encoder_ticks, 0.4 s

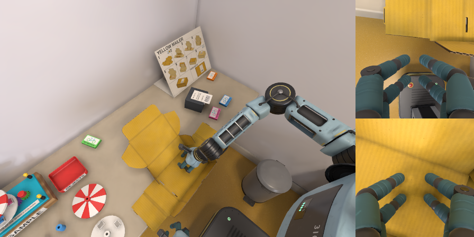R joints 90 23 -118 99 -121 51 -20, 506 -33 806, 39 15 -91, 36 -93 0, 29, tips 19 -22 131, 19 23 131, -19 22 131, -19 -22 131. L joints 75 81 -115 140 -148 50 -7, 352 217 804, 41 -19 -89, 2 -98 22, 12, tips 19 14 131, 19 -15 131, -19 -14 131, -19 14 131. Torso joints 673. Base. Camera 331 249 1595, 38 -46 -80, -75 -66 3
3072,2314,707,3174,669,2627,1824,29,19,-22,131,19,23,131,-19,22,131,-19,-22,131,2901,2965,734,3644,366,2614,1973,12,19,14,131,19,-15,131,-19,-14,131,-19,14,131,673,0,0,2048

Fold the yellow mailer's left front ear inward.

3060,2311,701,3164,656,2617,1830,29,19,-23,131,19,23,132,-19,28,133,-19,-30,133,2931,2862,740,3591,436,2587,2013,13,19,14,131,19,-15,131,-19,-14,131,-19,14,131,673,0,0,2048
